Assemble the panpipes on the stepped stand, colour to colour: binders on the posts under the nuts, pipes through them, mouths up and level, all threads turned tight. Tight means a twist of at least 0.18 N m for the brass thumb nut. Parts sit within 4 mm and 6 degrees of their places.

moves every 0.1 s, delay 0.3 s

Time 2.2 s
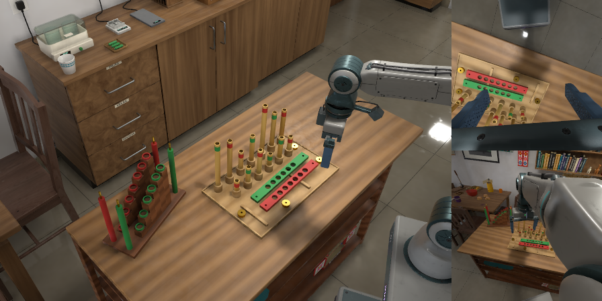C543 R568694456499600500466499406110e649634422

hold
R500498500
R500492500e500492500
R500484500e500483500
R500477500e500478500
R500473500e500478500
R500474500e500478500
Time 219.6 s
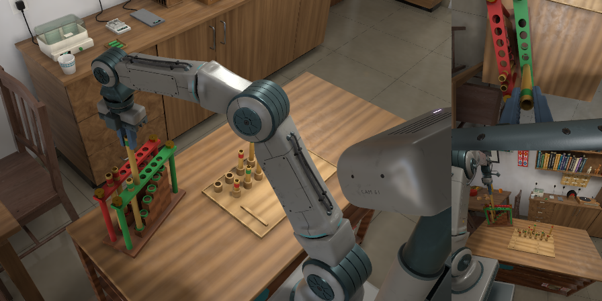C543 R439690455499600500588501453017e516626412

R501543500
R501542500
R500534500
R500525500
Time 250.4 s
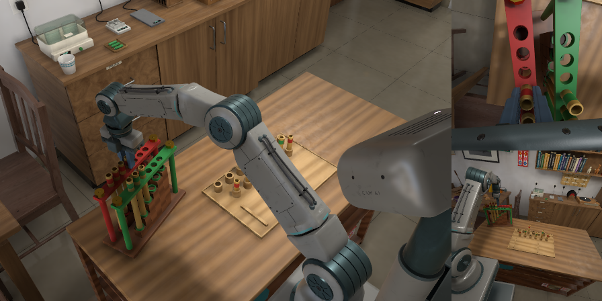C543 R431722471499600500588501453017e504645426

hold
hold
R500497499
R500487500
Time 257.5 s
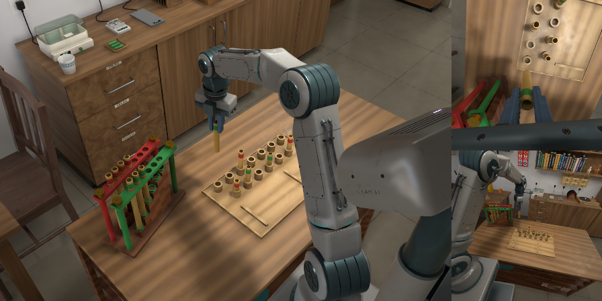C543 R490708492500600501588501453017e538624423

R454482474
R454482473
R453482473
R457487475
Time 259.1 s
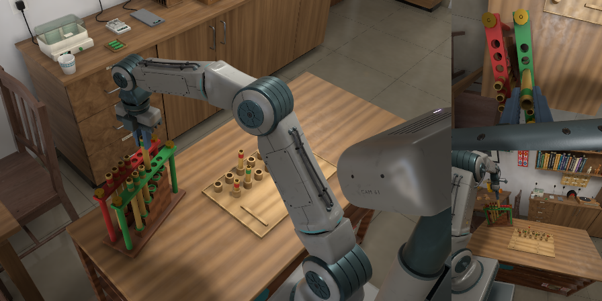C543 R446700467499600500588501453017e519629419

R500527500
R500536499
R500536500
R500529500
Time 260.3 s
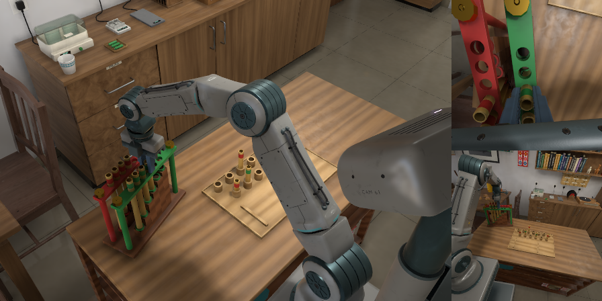C543 R446722467499600500588501453017e516633423

hold
R500493500
R500483500
R502473501500500500505
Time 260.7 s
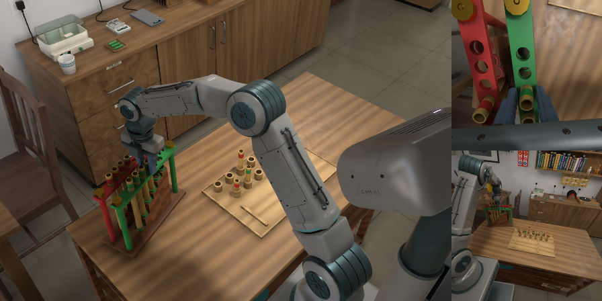C543 R446722467499600500588501453027e516633423

R505467503
R513474509
R524491516
R534507523
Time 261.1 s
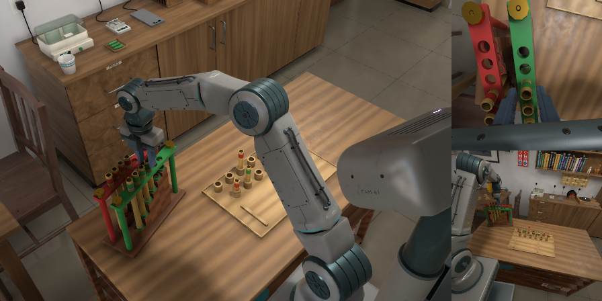C543 R446712468499600500588501453032e518631421

R540515527
R542518529
R542519529
R542519529
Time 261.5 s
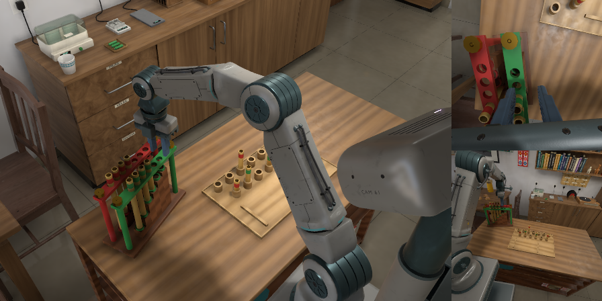C543 R459713476499600500588501453032e525628423

R542519529
R542519528
R541519528
R541519528
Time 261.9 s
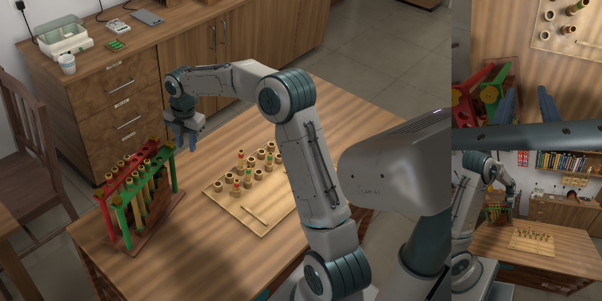C543 R477721488499600500588501453032e532629428

R541520529
R542519529
R542519529
R539521527
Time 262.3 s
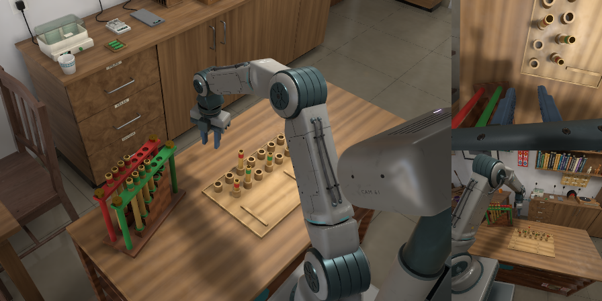C543 R495729501499600500588501453032e539632435

R535527524
R525529517
R513526509
R504518503
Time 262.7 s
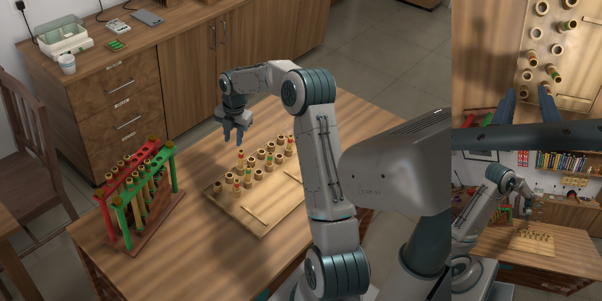C543 R513740513500600500588501453032e546638442

hold
R500501500
hold
hold
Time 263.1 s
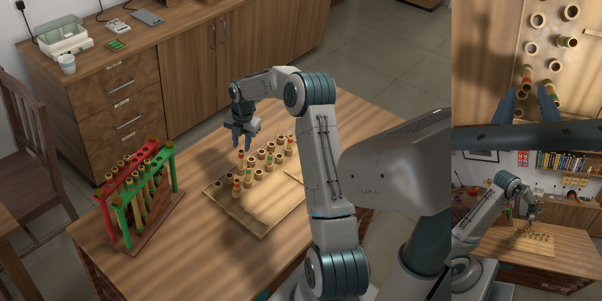C543 R515746514500600501588501453032e547642446

R500509500
R500518499
R500523499
R500522499
R500517499
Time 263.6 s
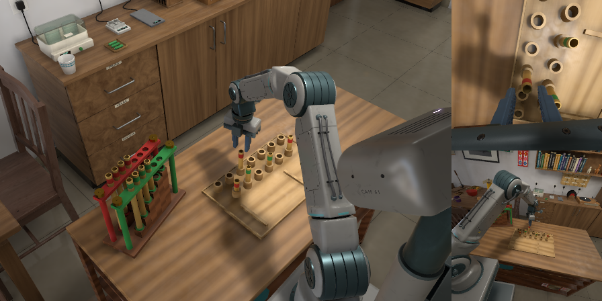C543 R515749514500600501588501453032e546643447

R500511500
R500504500
R500501500
R500500500500500500479
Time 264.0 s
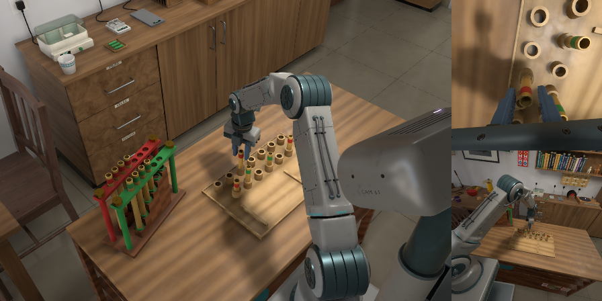C543 R515757514500600501588500453032e545647450

hold
hold
hold
R500498500
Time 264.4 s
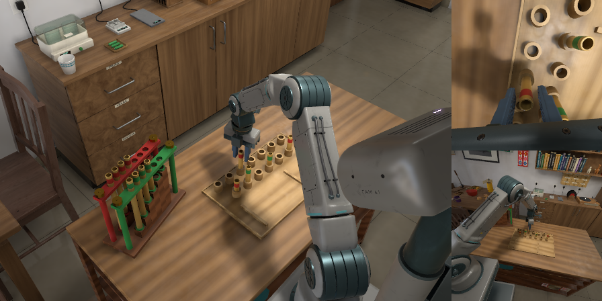C543 R515758514500600501588500453017e545647450

R500487500
R500474500
R498460498
R495452495
R487451487
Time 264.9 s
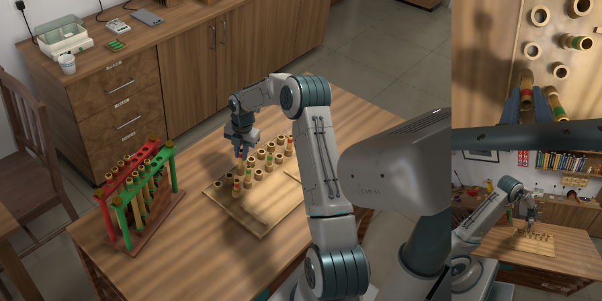C543 R515754514500600501588500453017e546644448

R478455479
R469462472
R463469468
R460473467
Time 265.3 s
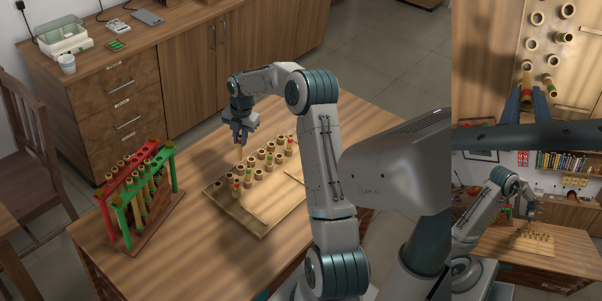C543 R510733509499600501588501453017e546634439

R459474469
R458473472
R456473474
R454473477
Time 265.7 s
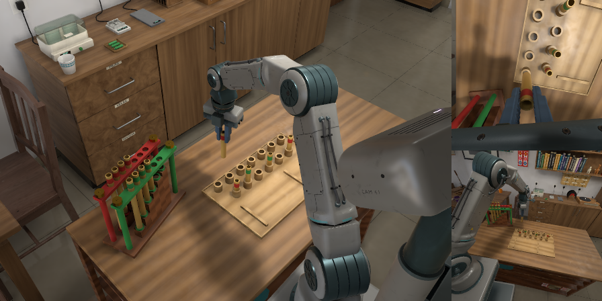C543 R496722497500600501588501453017e540627429

R454473479
R453473482
R452473485
R451474487
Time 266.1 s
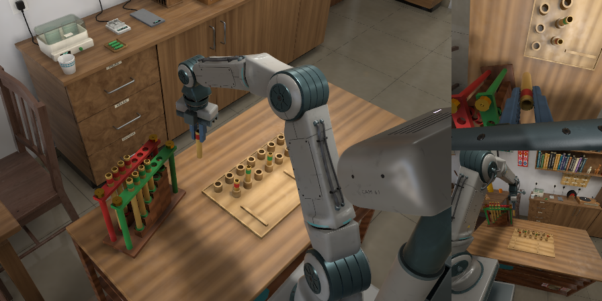C543 R477710487500600501588501453017e533626424

R450474489
R449475492
R451481494
R459498496
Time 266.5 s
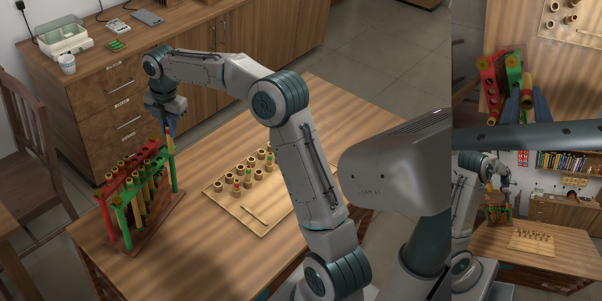C543 R454697480500600500588500453017e521631424

R469516497
R483525499
R494525500
R500516500
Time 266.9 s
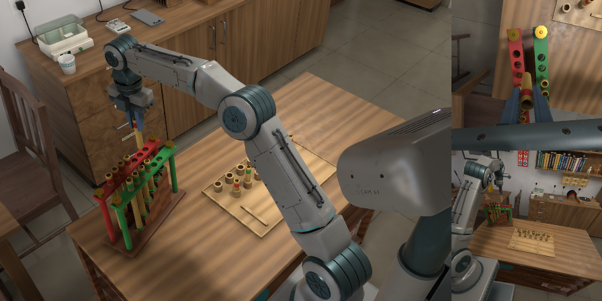C543 R436695477500600500588500453017e507642426

hold
hold
hold
R500504500
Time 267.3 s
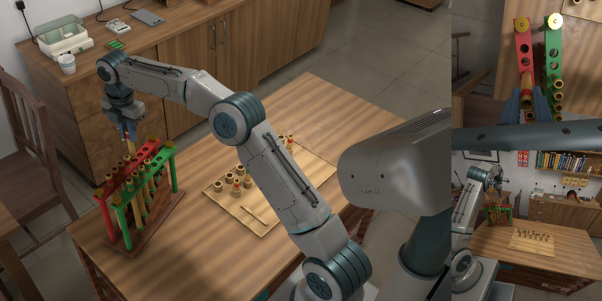C543 R434703477499600500588501453017e507643427

R499509500
R500512500
R500514500
R500522500
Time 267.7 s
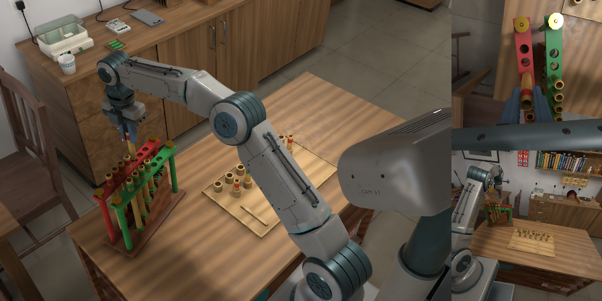C543 R434704477499600500588501453017e507644427

R500531500
R500531500
R500524500
R501517500
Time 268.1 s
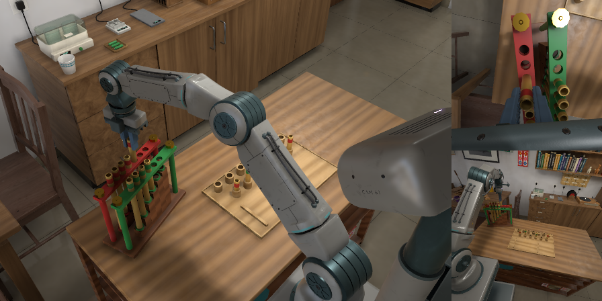C543 R434713477500600500588501453017e507645428

R501511500
R500505500
hold
hold
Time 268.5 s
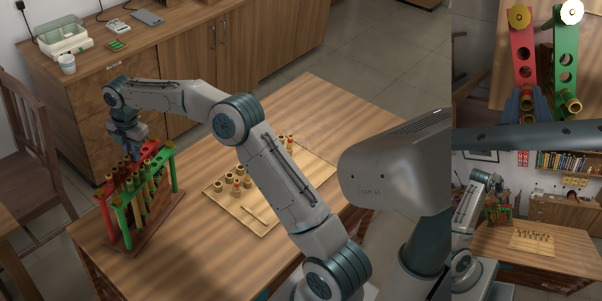C543 R434722477499600500588501453016e506646429

hold
R500500500500500500510
hold
hold
hold
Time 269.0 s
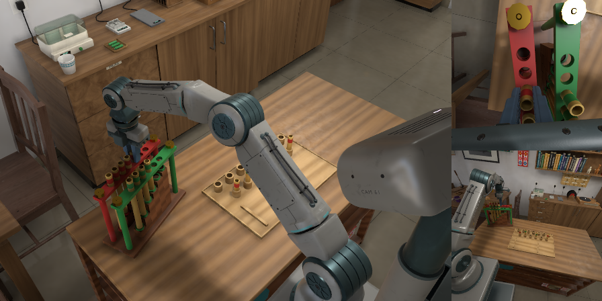C543 R434722477500600500588500453026e506646429

R500498500
R500489500
R501478500500500500506
R505469501
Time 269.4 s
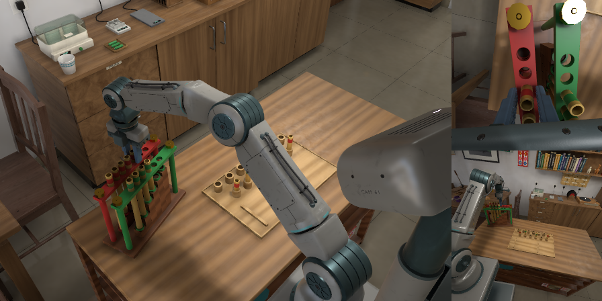C543 R434722477500600500588500453026e506646429

R510467502
R523479506
R536495509
R546506512
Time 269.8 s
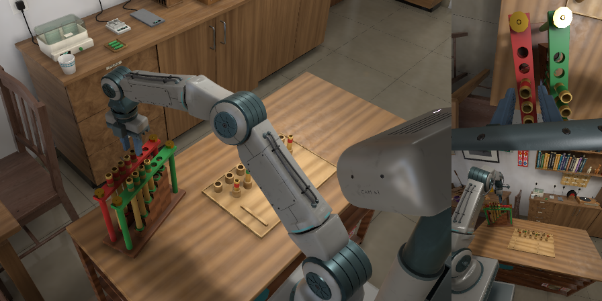C543 R436710478500600500588501453032e508643428

R550510513
R551512512
R551512512
R551512513
